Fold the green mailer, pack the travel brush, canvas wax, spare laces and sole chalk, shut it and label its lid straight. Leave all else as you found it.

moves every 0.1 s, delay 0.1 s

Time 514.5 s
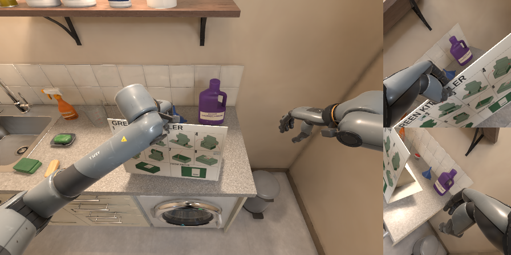C546 R585610349497600505462494592031t517523623i526570625m506571625r485571621e625530244 L478607356501600507484507402000t517460622i524447624m506447624r487447620e408601278 E500546

B444499517
B439499517
B437499516
B438499516
B443499515
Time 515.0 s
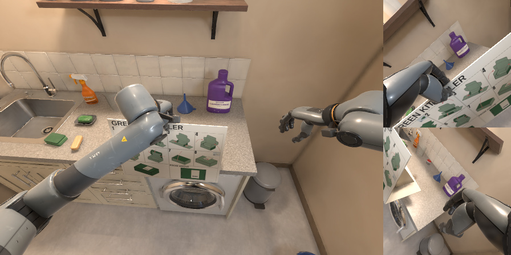C546 R586609350498600506462493592031t517523623i526570625m506571625r485571621e625530247 L478607357502600507484508402000t518460622i524447624m506448624r487447620e408601281 E500546

B451499513
B460499510
B472500506
Li498520490r500502499 B485500502
B495500502
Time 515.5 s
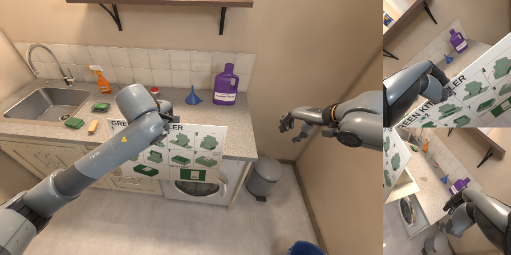C546 R586609351498600507462493592031t517523623i526570625m506571625r485571621e625530248 L478606357502600508484508402000t518460622i524447624m506448624r487447620e409601283 E500546

B499500507
B500500516
B498500525
R497498497 L497498496 B497500533
L497497495501500500500 B496500540
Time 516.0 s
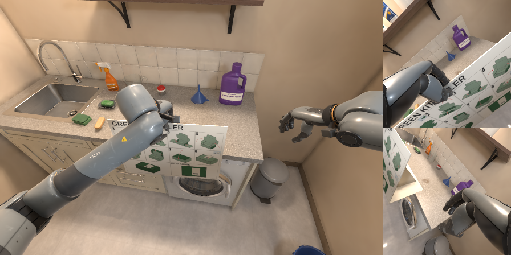C546 R585610350497600506462494592031t517523623i526570625m506571625r485571621e624530246 L478607357501600507484507402000t518460622i524447624m506448624r487447619e408601280 E500546

L498498498 B495500546
R500500501 B494500553
L500500501 B494500558
B494499564
R498499499 B493499569
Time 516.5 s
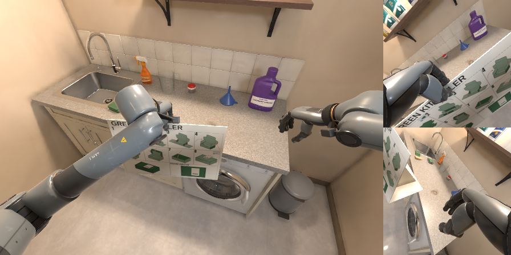C546 R585610350497600506462494592031t517523623i526570625m506571625r485571621e624530246 L478607357501600508484508402000t518460622i524447624m506448624r487447619e407601280 E500546

L498498498 B492499575
B492499577
B492499579
Lt504472486 B492499581
R501500500 B492499582
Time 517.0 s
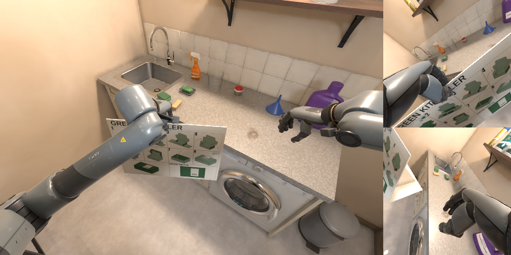C546 R585609350498600506462494592031t517523623i526570625m506571625r485571621e625530247 L478607357501600508484508402000t517460622i524447624m506448624r487447619e408601280 E500546

B492499584
B491499583
B491499582
B492499580
B492499578
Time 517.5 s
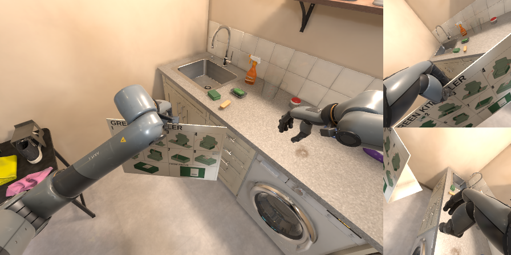C546 R585609350498600506462494592031t517523623i526570625m506571625r485571621e625530247 L478607357501600508484508402000t517460622i524447624m506448624r487447619e408601280 E500546

B493499573
B493499568
B494499563
R501500499 B494499559
B495499553
